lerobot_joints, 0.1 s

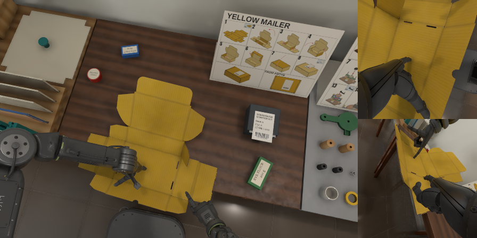R joints 31 81 -86 131 1 -26 50, 314 -228 813, 12 -1 -99, 70 71 8, 0, tips 36 68 75, 23 120 81, 5 30 61, -7 28 55, -17 29 51. L joints 89 17 -125 100 86 -58 50, 367 59 829, -56 37 -74, -61 42 67, 76, tips 4 14 100, 23 -119 83, 4 -30 61, -8 -28 54, -17 -29 51. Torso joints 758. Base. Camera 342 -141 1830, 28 6 -96, 20 -98 0
{"right_j1.pos": 31.4, "right_j2.pos": 80.6, "right_j3.pos": -86.5, "right_j4.pos": 130.8, "right_j5.pos": 0.6, "right_j6.pos": -25.5, "right_j7.pos": 50.0, "right_grip.pos": 0, "right_thumb_x.pos": 36.4, "right_thumb_y.pos": 68.0, "right_thumb_z.pos": 74.6, "right_index_x.pos": 22.7, "right_index_y.pos": 120.1, "right_index_z.pos": 81.2, "right_middle_x.pos": 4.6, "right_middle_y.pos": 30.0, "right_middle_z.pos": 60.5, "right_ring_x.pos": -7.5, "right_ring_y.pos": 28.4, "right_ring_z.pos": 54.5, "right_little_x.pos": -16.6, "right_little_y.pos": 28.6, "right_little_z.pos": 50.9, "left_j1.pos": 88.7, "left_j2.pos": 17.3, "left_j3.pos": -125.4, "left_j4.pos": 100.4, "left_j5.pos": 86.3, "left_j6.pos": -58.3, "left_j7.pos": 49.5, "left_grip.pos": 95, "left_thumb_x.pos": 3.7, "left_thumb_y.pos": 14.5, "left_thumb_z.pos": 100.2, "left_index_x.pos": 22.9, "left_index_y.pos": -119.0, "left_index_z.pos": 83.3, "left_middle_x.pos": 4.5, "left_middle_y.pos": -29.8, "left_middle_z.pos": 60.9, "left_ring_x.pos": -7.9, "left_ring_y.pos": -28.1, "left_ring_z.pos": 54.3, "left_little_x.pos": -17.0, "left_little_y.pos": -28.8, "left_little_z.pos": 51.2, "t1.pos": 758.0, "forward.pos": 0.0, "left.pos": 0.0, "turn_left.pos": 0.0}

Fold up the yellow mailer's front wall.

{"right_j1.pos": 12.4, "right_j2.pos": 81.1, "right_j3.pos": -81.9, "right_j4.pos": 133.5, "right_j5.pos": -38.7, "right_j6.pos": -27.2, "right_j7.pos": 81.2, "right_grip.pos": 0, "right_thumb_x.pos": 36.3, "right_thumb_y.pos": 68.0, "right_thumb_z.pos": 74.6, "right_index_x.pos": 21.9, "right_index_y.pos": 120.7, "right_index_z.pos": 81.0, "right_middle_x.pos": 4.6, "right_middle_y.pos": 29.4, "right_middle_z.pos": 61.1, "right_ring_x.pos": -7.5, "right_ring_y.pos": 28.0, "right_ring_z.pos": 55.4, "right_little_x.pos": -16.0, "right_little_y.pos": 28.3, "right_little_z.pos": 51.4, "left_j1.pos": 86.9, "left_j2.pos": 15.1, "left_j3.pos": -125.5, "left_j4.pos": 96.2, "left_j5.pos": 90.8, "left_j6.pos": -61.2, "left_j7.pos": 44.8, "left_grip.pos": 93, "left_thumb_x.pos": 3.8, "left_thumb_y.pos": 14.5, "left_thumb_z.pos": 100.2, "left_index_x.pos": 28.9, "left_index_y.pos": -118.0, "left_index_z.pos": 83.3, "left_middle_x.pos": 4.5, "left_middle_y.pos": -29.5, "left_middle_z.pos": 61.6, "left_ring_x.pos": -7.7, "left_ring_y.pos": -27.7, "left_ring_z.pos": 55.3, "left_little_x.pos": -16.3, "left_little_y.pos": -29.0, "left_little_z.pos": 51.1, "t1.pos": 756.9, "forward.pos": -0.2, "left.pos": 0.0, "turn_left.pos": 0.0}
